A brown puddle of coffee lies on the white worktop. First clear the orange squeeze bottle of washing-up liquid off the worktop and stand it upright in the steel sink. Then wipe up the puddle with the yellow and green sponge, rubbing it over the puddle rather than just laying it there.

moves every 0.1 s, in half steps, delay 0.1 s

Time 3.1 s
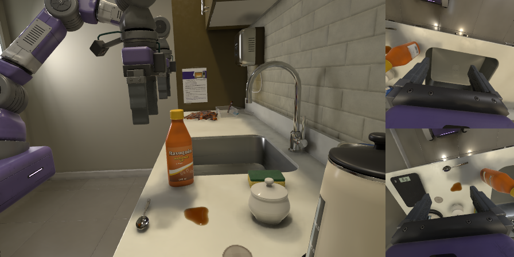C513 R472520368500600500501500600094e407445336 L471518466500600500501500600094e398445454

hold
R499500488 L501500487499500496500
R500500471 L503498469500502490500
R501500449 L506494445500504482500
R501500430 L510492426499504476500
R500500416 L513492413498506472500
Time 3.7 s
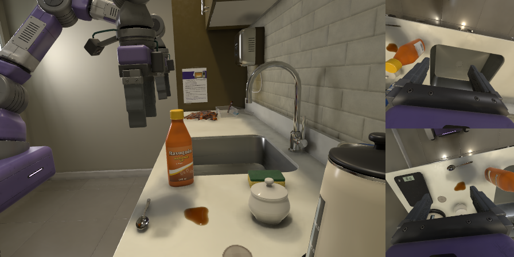C513 R472520360500600500501500600094e406444333 L472518457510599499503500600094e394442452

R501500412 L512492407499506469500
R502500416 L512490405499506467500
R501500422 L513490403499506467500
R501500438 L512490409497506470500
R501500457 L510492418498506472500
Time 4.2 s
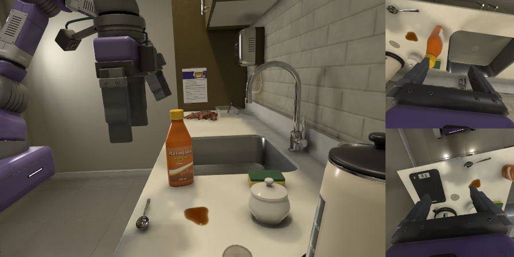C513 R472520338500600500501500600094e402442322 L475515431539592496509500600094e384435448

R501500477 L508494437499504478500
L506494454498502484500
L504496472498502490500
R500500500
hold
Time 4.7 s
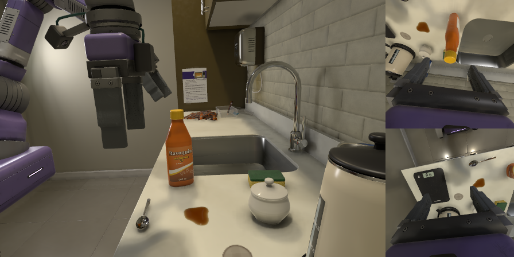C513 R472520333500600500501500600094e401442320 L476514417553585493512500599094e381433445

hold
L502502500500500500474
L510516500
L520534500
L531550499
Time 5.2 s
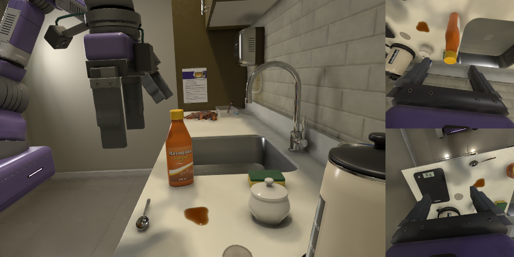C513 R472520333500600500501500600094e401442320 L478516417553585493512500599094e382433444

L536556496
L530550497
L522536499500500500460
L514522499500500500460
L508512500500500500460
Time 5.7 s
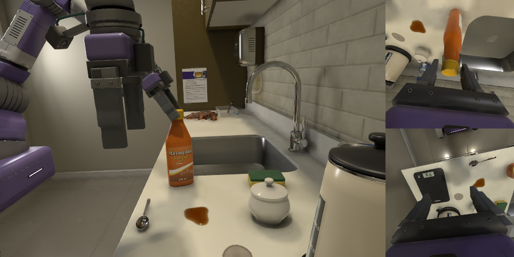C513 R472520333500600500501500600094e401442320 L485528417552585493512500599047e394438441

L502504500500500500460
hold
hold
hold
hold
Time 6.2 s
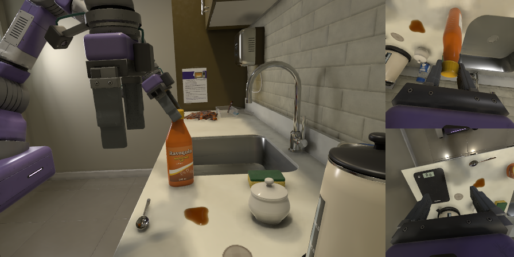C513 R472520333500600500501500600094e401442320 L486529417552585493512500599038e395438441

L502482500
L503460503
L511442522
L519440547
L530460571
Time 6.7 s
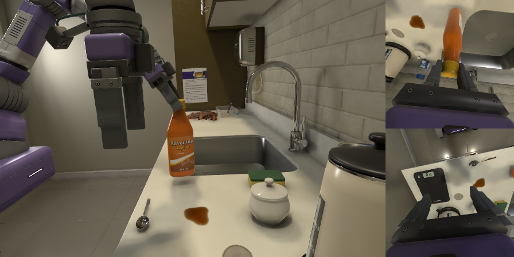C513 R472520333500600500501500600094e401442320 L488520420552585493512500599038e393438443

L540484587
L543498593
L543498591502498498500
L541496591
L541498591
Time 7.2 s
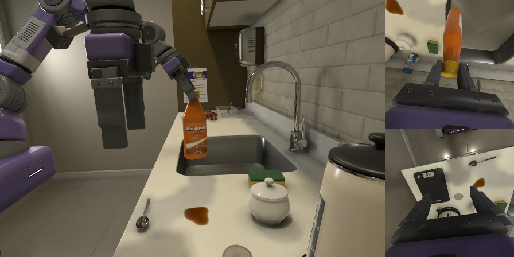C513 R472520333500600500501500600094e401442320 L499517444552585494511500599038e396443451

L541502593
L541506593
L540520587
L536540578
L528564559500498500500
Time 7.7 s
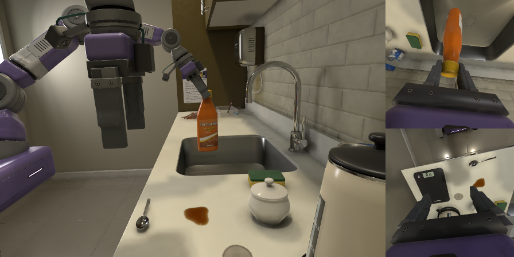C513 R472520333500600500501500600094e401442320 L511521468552585494511500599038e406455460

L517582541
L509594521
L501598506
L498600500
L500596500
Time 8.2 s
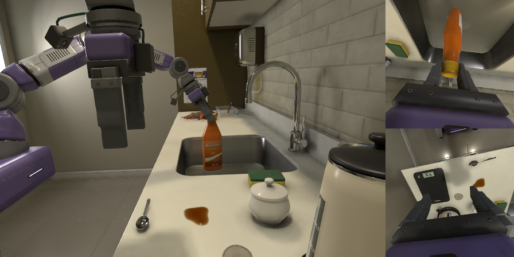C513 R472520333500600500501500600094e401442320 L515545476552585494511500599038e414469465

L500592500
L500580498
L498560498
L498538500
L498518502
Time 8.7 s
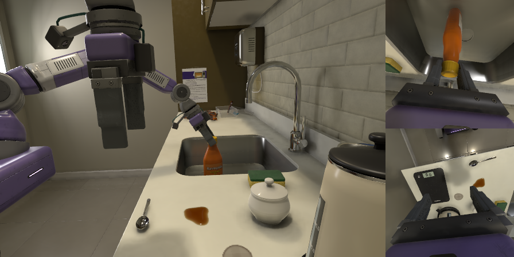C513 R472520333500600500501500600094e401442320 L515567476552585494511500599038e419481467

hold
hold
hold
L500498498
hold
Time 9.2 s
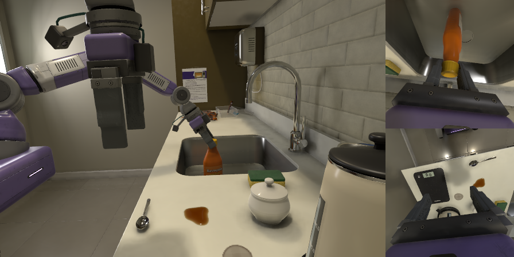C513 R472520333500600500501500600094e401442320 L515569476552585494511500599038e419483467

L500498498
hold
hold
hold
L500500500
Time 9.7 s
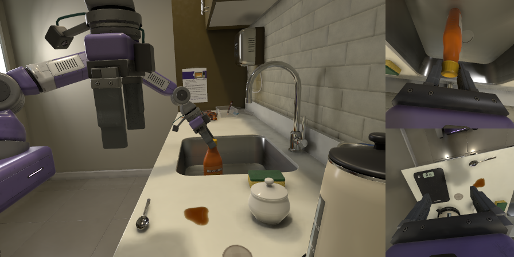C513 R472520333500600500501500600094e401442320 L515569476552585494511500599038e419483467

L500506500
L500510500
L498510500
L498510500
L500498500
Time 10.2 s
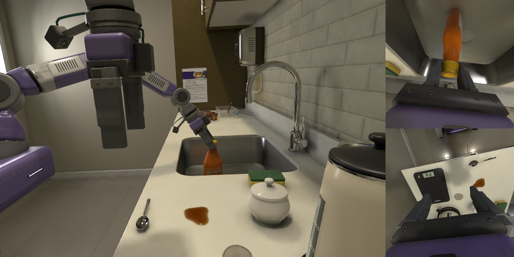C513 R472520333500600500501500600094e401442320 L515570476553585494510500599038e419484467

hold
hold
hold
hold
hold
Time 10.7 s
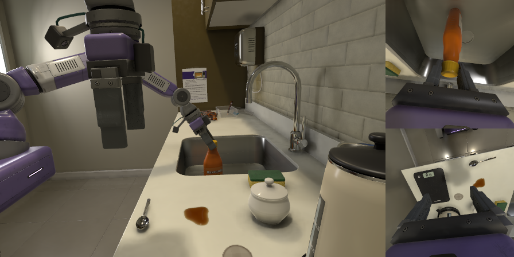C513 R472520333500600500501500600094e401442320 L515570476552585494511500599038e419484467

L500500500500500500530
hold
hold
hold
hold
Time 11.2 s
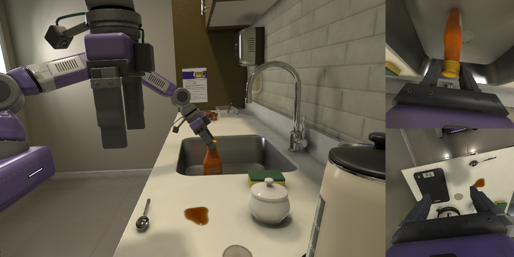C513 R472520333500600500501500600094e401442320 L515570476552585494511500599054e420484467

hold
L498498500
L490482500
L482464500
L474440495
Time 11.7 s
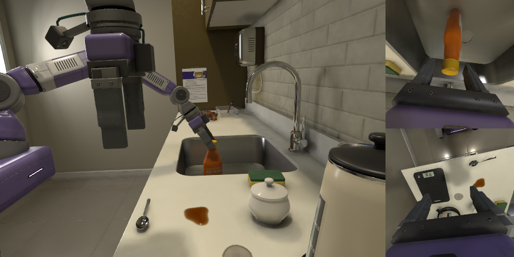C513 R472520333500600500501500600094e401442320 L513567476552585494511500599068e419482468

L472428486500500498520
L494446454499500496500
L522478423499500494500
L540498405500502492500
L544508404500500492500
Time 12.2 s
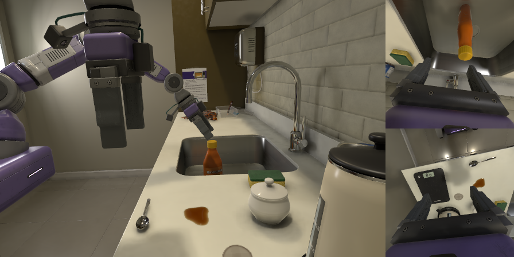C513 R472520333500600500501500600094e401442320 L512555464556583494510500599088e415468463

L543510406500500490500
L543508406498500490500
L543508406498500492500
L545510406500500492500
L545510406500500492500
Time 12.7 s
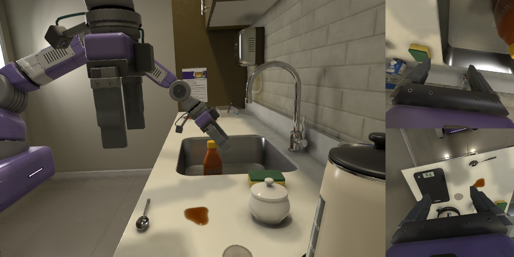C513 R472520333500600500501500600094e401442320 L524557437562578493511500599088e424469446

L543508408500500492500
L540508413500500492500
L536508422498500492500
L527506439499500494500
L518504459499500496500
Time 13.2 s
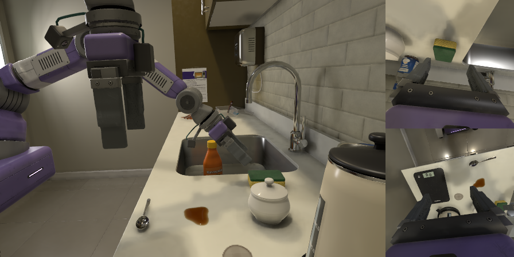C513 R472520333500600500501500600094e401442320 L534560414568573492511500599088e431476426

L510502479
L503500493500500498500
hold
hold
L500500502
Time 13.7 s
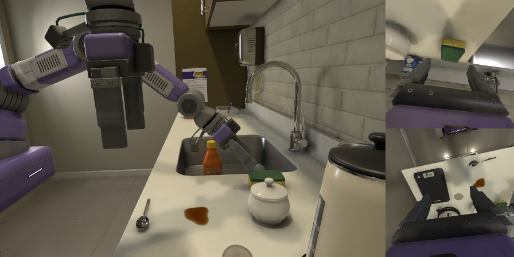C513 R472520333500600500501500600094e401442320 L536560409569572492511500599088e432478421

hold
L506508501
L514522499
L524536499
L536548498
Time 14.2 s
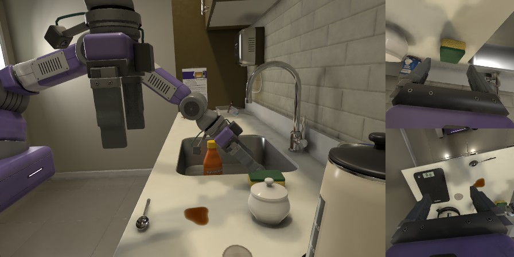C513 R472520333500600500501500600094e401442320 L538563409569572492511500599088e433481421

L537550500
L531542499
L520528500500500500462
L512516499
L506508499
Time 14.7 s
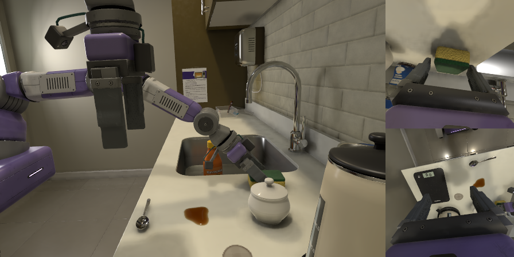C513 R472520333500600500501500600094e401442320 L546574409569572492511500599088e437501421

hold
hold
hold
hold
hold
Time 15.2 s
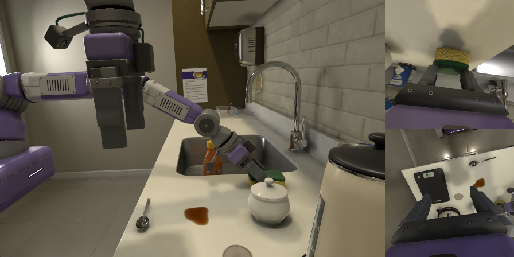C513 R472520333500600500501500600094e401442320 L546575409569572492511500599052e437503421

hold
L500480500500500500497
L493458497
L470452486
L443460474
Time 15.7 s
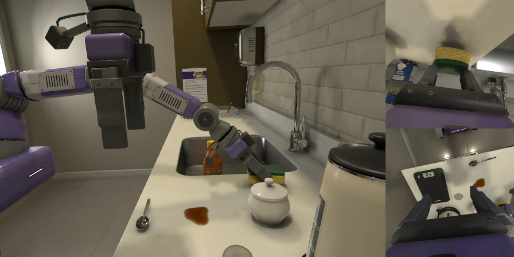C513 R472520333500600500501500600094e401442320 L545569408569572492511500599050e437498421

L423474468502500500497
L410492465
L404502464500500502497
L403502462
L403502462500500500497
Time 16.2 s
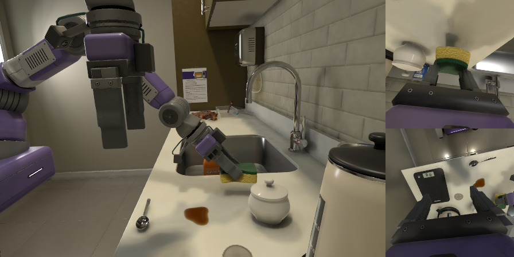C513 R472520333500600500501500600094e401442320 L522565400569572493511500599047e428472410

L404506464
L414522466500498502497
L430542471
L457554483500500500497
L484552491
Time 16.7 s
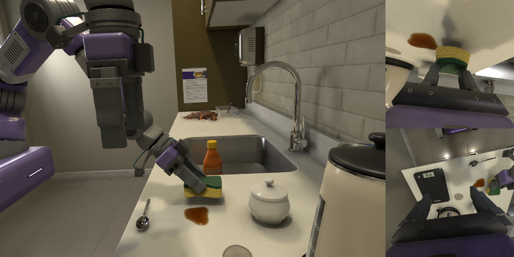C513 R472520333500600500501500600094e401442320 L499570391569572493510500599043e419464395

L500534473500500502497
L507516447
L510510436
L513508438
L507508429498502502497
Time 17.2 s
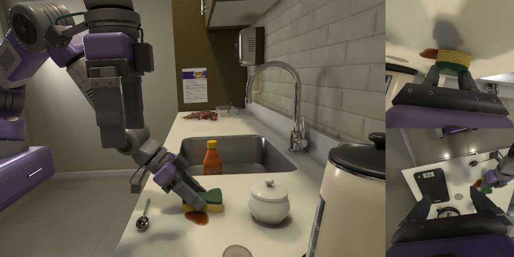C513 R472520333500600500501500600094e401442320 L500575381569572494510499600043e419470386

L495508415
L480508420500502500497
L467506442
L462508484498500502500
L465508528499500504497
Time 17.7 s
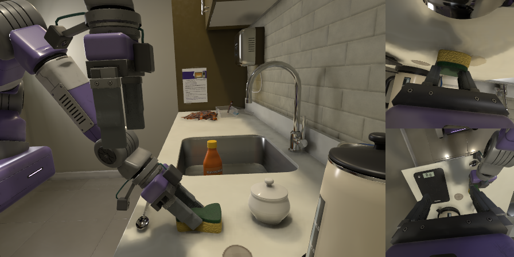C513 R472520333500600500501500600094e401442320 L495575365570571493511499599041e411474372

L479508564
L496508585
L515508579
L531508557
L536508516
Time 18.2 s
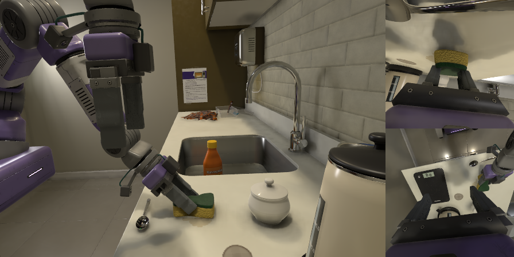C513 R472520333500600500501500600094e401442320 L495576381569572492511500599041e416469383

L534508476
L519506438
L502506416
L482506420
L467506444
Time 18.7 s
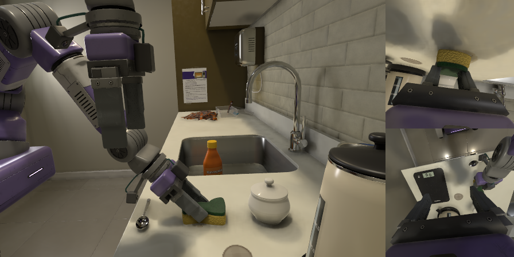C513 R472520334500600500501500600094e401442320 L499576369569572493510500599041e415473378

L462508486
L465508526e495486505
L479508562
L496508585500500502500
L512508581
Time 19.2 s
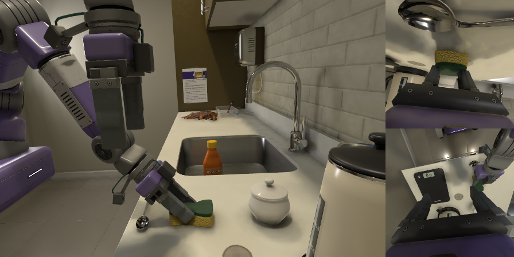C513 R472520333500600500501500600094e401442320 L492575373570571492511500599041e411470375

L520508563500500502497
L518506555
L515504556
L513502557
L510502555
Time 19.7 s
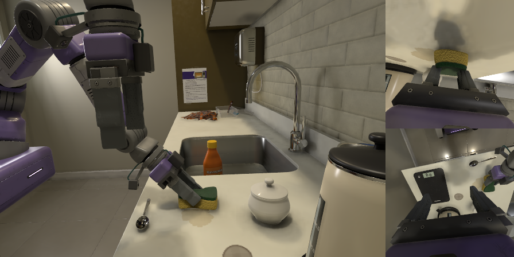C513 R472520333500600500501500600094e401442320 L497575389570571492511501599040e419468390

L506502538502498502497
hold
L501504504500500502500
L501506504500500502497
hold
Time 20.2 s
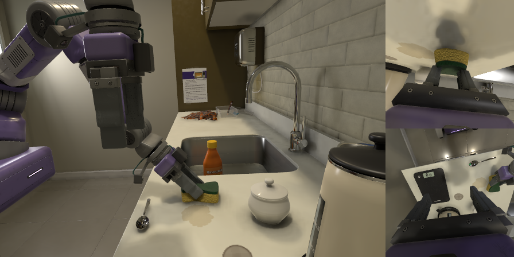C513 R472520333500600500501500600094e401442320 L498575395569572492510501599039e422467396

L499502504
L501486504
L505466505500500502497
L526454508
L551452515500500500497
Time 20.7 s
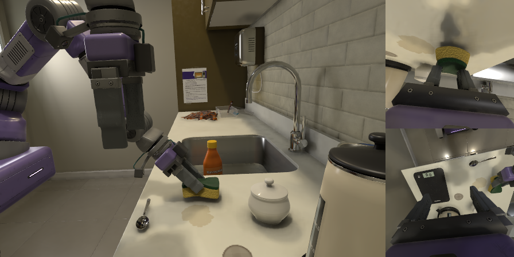C513 R472520333500600500501500600094e401442320 L499570396569572492510501599038e420464397

L575470522
L590490527500500500497
L597500530
L597500530500500500497
L597498530
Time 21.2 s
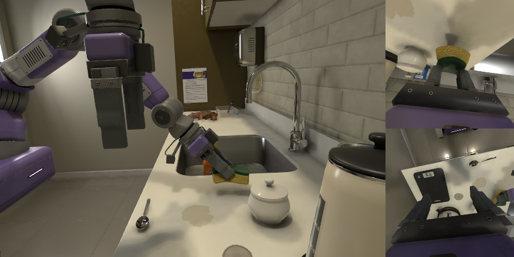C513 R472520333500600500501500600094e401442320 L522565402569572493510500599036e427469409

L594500528500500498497
L586514528
L575530522500502500497
L546538514
L518542506500500498540
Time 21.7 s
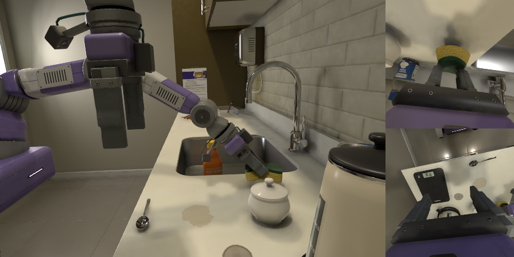C513 R472520333500600500501500600094e401442320 L545569409568573493511500599034e436494421

L504530499500500498540
L502516500500500498540
L500510500500500500540
L500508500500500500540
L500504498500500500540
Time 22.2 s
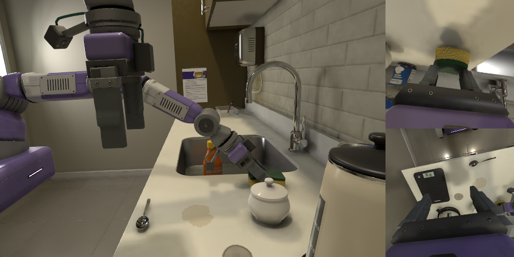C513 R472520333500600500501500600094e401442320 L546574409569572492511500599055e437503421

hold
hold
hold
hold
hold
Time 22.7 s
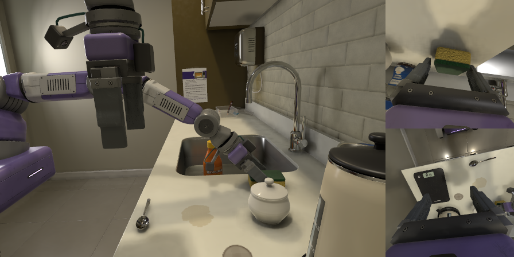C513 R472520333500600500501500600094e401442320 L546575409569572492511500599088e437503421

L488480501
L474458502
L460434503
L449424503
L452416505
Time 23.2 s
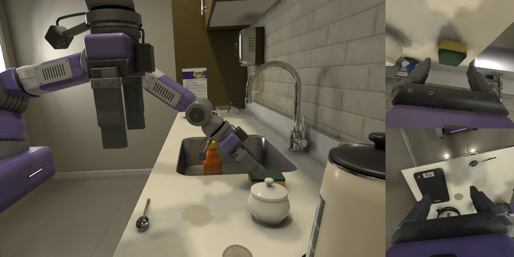C513 R472520333500600500501500600094e401442320 L540564409569572492511500599088e435488422

L458420503
L470438503
L480460500
L490480500
hold
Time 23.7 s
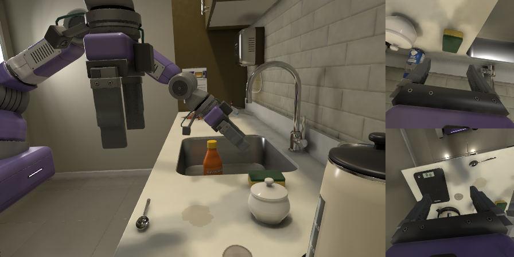C513 R472520333500600500501500600094e401442320 L530547410569572492510500599088e427467423

hold
hold
hold
hold
hold
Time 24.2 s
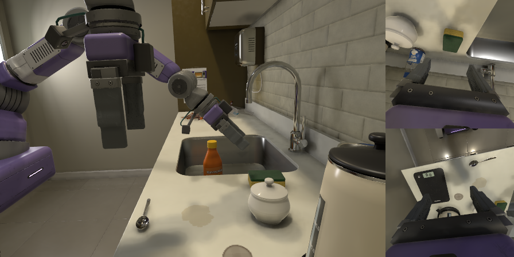C513 R472520333500600500501500600094e401442320 L530547410569572493510500599088e426466423

hold
hold
hold
hold
hold
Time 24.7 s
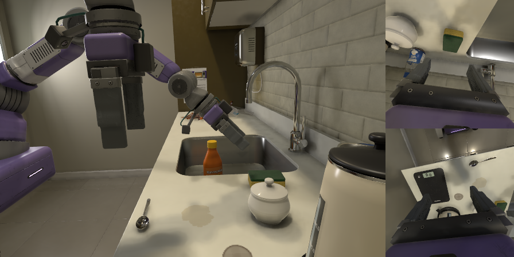C513 R472520333500600500501500600094e401442320 L530547410569572492511500599088e426466423

hold
hold
hold
hold
hold
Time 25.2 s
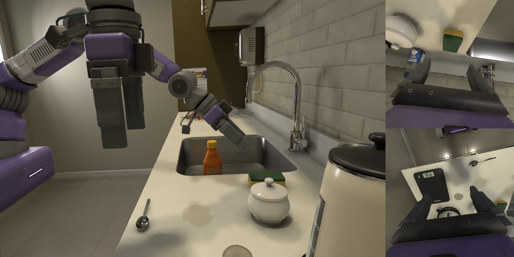C513 R472520333500600500501500600094e401442320 L530547410569572492511500599088e426466423

done
